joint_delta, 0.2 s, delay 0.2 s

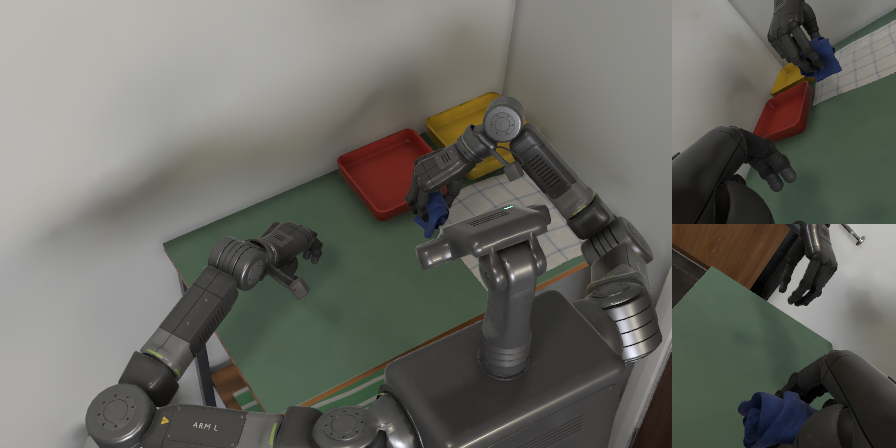R joints 51 37 -22 96 88 -93 -42, 488 -187 130, 2 14 -99, 17 97 14, 16, tips 15 27 125, 24 58 126, 6 59 126, -10 41 64, -21 39 59. L joints 78 51 -73 113 82 -45 -2, 481 75 132, 13 -22 -97, -47 85 -26, 34, tips 15 -22 125, 24 -71 125, 7 -72 125, -10 -40 66, -22 -39 59. Torso joints 242. Base. Camera -566 552 1588, 58 -30 -76, -47 -88 -1

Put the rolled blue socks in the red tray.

R505493493506494501511485t500503500i500498499m500498499r500500499l501500500 L495511503501511505487499t500500500i500500500m500500500r500500500l501500499 B501463487
